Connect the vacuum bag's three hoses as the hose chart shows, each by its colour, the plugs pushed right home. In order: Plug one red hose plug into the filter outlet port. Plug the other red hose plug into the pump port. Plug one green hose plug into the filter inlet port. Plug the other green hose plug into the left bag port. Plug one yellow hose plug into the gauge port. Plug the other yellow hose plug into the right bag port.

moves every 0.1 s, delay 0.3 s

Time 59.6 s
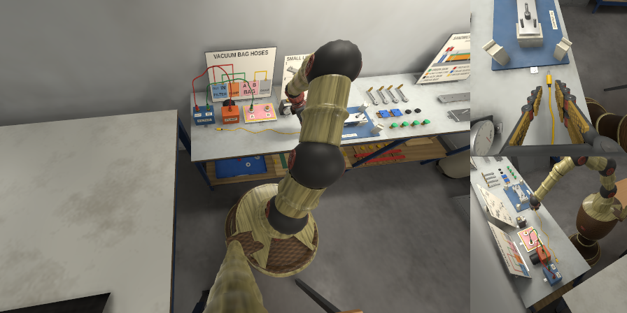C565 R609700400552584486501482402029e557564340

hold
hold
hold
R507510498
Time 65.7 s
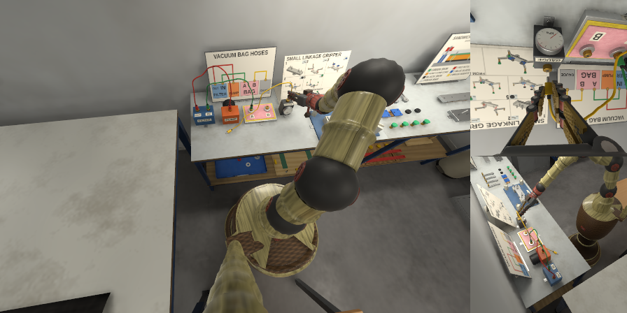C565 R588677441476553581404499472016e571562323

hold
hold
R498498499
hold
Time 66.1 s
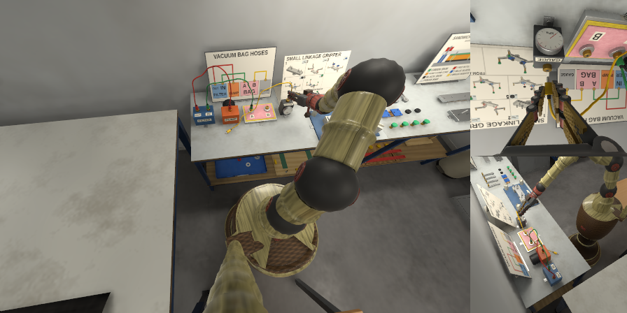C565 R588677441475553581404499472016e571562323

hold
hold
R501502499501500500500
R502505498502500500500
R501507498
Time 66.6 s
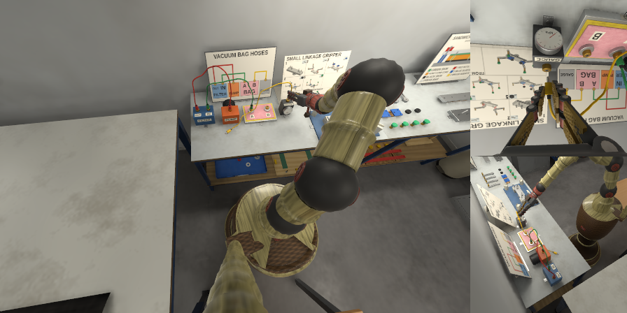C565 R587677441476553581404499472016e571562323

R500505498
R499504499
R499504499
R499505498
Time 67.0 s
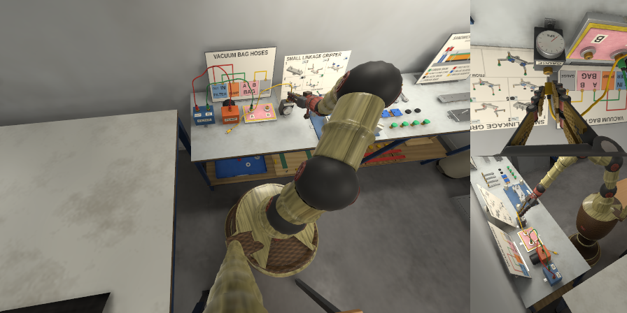C565 R588680441475552582404500471016e572564324

R499507498499500500500
R499508498
R498509498
R498512497498500500500
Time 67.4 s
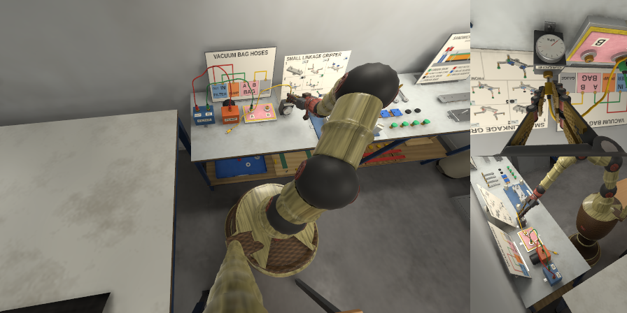C565 R588683441475552582404499472016e572566325

R498511497497500500500
R497512496
R497514496496500500500
hold
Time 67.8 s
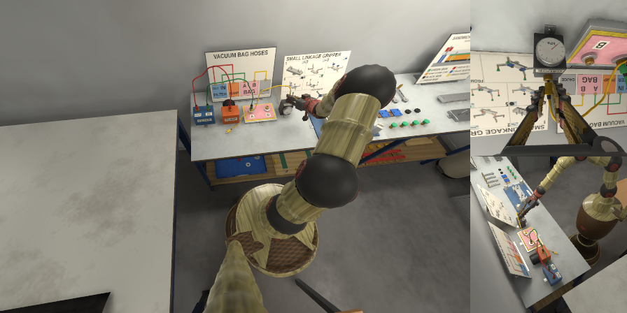C565 R588684442475552582404499471016e573567327

R497508497497500500500
R498503498499500500500
R500497499501500500500
R500496499501500500500
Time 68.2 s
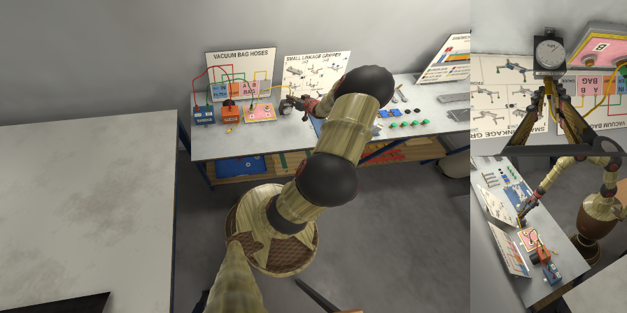C565 R588686442475552582404499472016e573568328

hold
hold
R500495499501500500513
hold
